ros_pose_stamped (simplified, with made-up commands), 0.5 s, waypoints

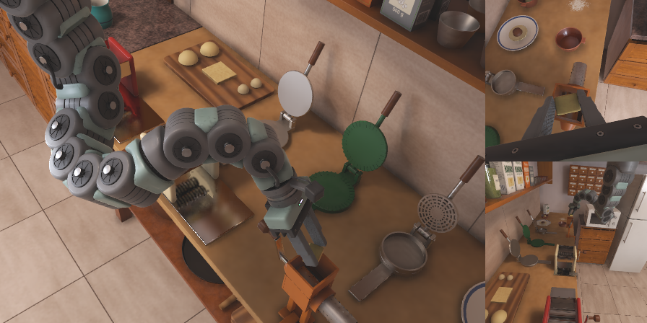R 428 -473 302, 31 -43 -84, -81 -58 0, 39. Base. Camera 49 -804 1065, 35 58 -74, 88 -47 5
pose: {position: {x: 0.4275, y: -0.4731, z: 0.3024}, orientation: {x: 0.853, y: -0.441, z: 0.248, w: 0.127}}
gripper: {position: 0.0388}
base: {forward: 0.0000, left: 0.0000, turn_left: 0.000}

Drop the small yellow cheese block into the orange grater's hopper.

pose: {position: {x: 0.4321, y: -0.4787, z: 0.2680}, orientation: {x: 0.846, y: -0.451, z: 0.250, w: 0.134}}
gripper: {position: 0.0538}
base: {forward: 0.0001, left: 0.0000, turn_left: 0.000}
